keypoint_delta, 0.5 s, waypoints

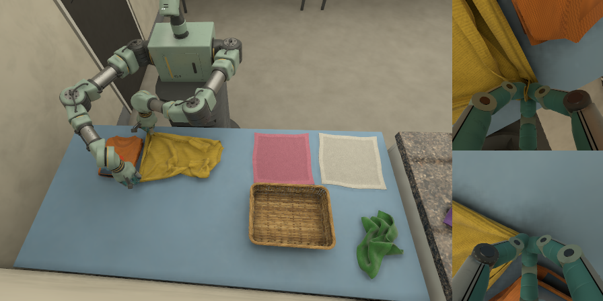R -484 998 424, 8 100 -1, -99 8 -9, 0, tips 0 -5 148, 2 4 145, -7 7 148. L -463 999 702, -21 98 2, -98 -21 -1, 1, tips 0 8 146, 7 -5 148, -8 -4 146. Base. Camera 1835, -6 87 49, 100 7 0

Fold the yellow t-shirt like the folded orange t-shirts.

R499502500551495504451504494t500534473i468479464m538475460 L500501500457490500543509501t500469477i462523460m537520464 B500500500
